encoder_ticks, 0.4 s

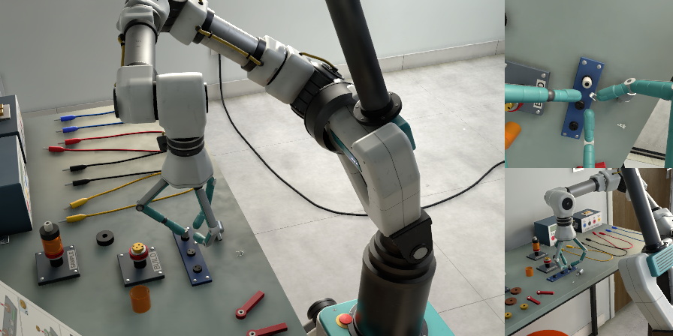R joints 148 20 -103 104 -59 83 92, 489 47 10, 0 0 -100, -97 25 0, 23, tips 0 -18 167, 15 9 167, -16 9 168. Torso joints 94. Camera 668 879 766, -27 -77 -57, -94 33 0
3727,2280,873,3231,1379,2989,3093,23,0,-18,167,15,9,167,-16,9,168,94

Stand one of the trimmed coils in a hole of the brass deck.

3720,2279,870,3233,1374,2986,3087,23,0,-17,167,16,9,168,-16,9,168,94
